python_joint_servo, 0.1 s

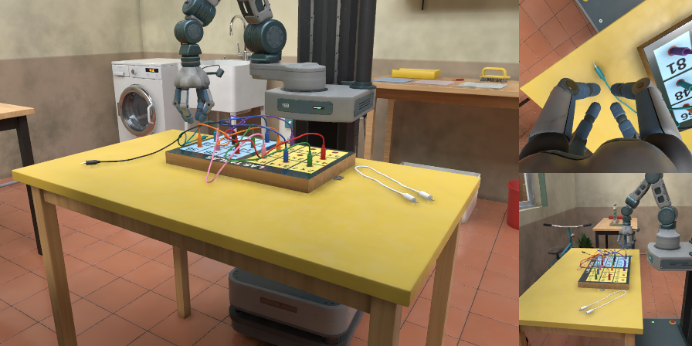R joints 102 -75 16 132 -1 32 -35, 284 -289 81, 0 1 -100, 99 14 0, 32, tips 0 -25 158, 25 0 157, 0 26 157, -26 0 158. Torso joints 573. Base. Camera 1447 556 349, -84 -44 -31, -46 89 -1
arm.servo_j([1.782, -1.314, 0.277, 2.305, -0.014, 0.566, -0.603])
arm.gripper.move(0.032)
arm.move_thumb(0.000, -0.025, 0.158)
arm.move_index(0.025, 0.000, 0.157)
arm.move_middle(0.000, 0.026, 0.157)
arm.move_ring(-0.026, 0.000, 0.158)
torso.move(0.573)
base.move(0.000, 0.000, 0.000)

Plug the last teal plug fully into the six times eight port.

arm.servo_j([1.838, -1.365, 0.365, 2.256, 0.007, 0.517, -0.663])
arm.move_index(0.026, 0.000, 0.157)
arm.move_ring(-0.025, 0.000, 0.157)
